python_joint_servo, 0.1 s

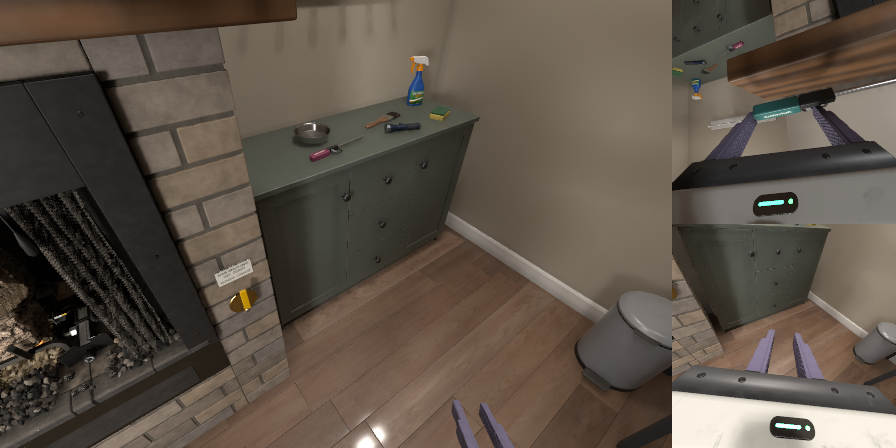R joints -24 41 -41 126 -48 -54 -102, 368 -200 790, 87 0 -50, 0 -100 0, 34. L joints 142 18 -101 72 75 -95 -111, 600 198 1438, 77 40 -49, -46 89 0, 105. Torso joints 389. Base. Head 6 40. Camera 155 8 1367, 76 7 -64, 10 -100 0
right.servo_j([-0.417, 0.708, -0.721, 2.207, -0.842, -0.941, -1.784])
right.gripper.move(0.034)
left.servo_j([2.475, 0.318, -1.763, 1.250, 1.315, -1.662, -1.929])
left.gripper.move(0.105)
torso.move(0.389)
base.move(0.000, 0.000, 0.000)
head.move(0.097, 0.699)

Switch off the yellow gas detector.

left.servo_j([2.415, 0.300, -1.750, 1.062, 1.359, -1.642, -2.081])
left.gripper.move(0.103)
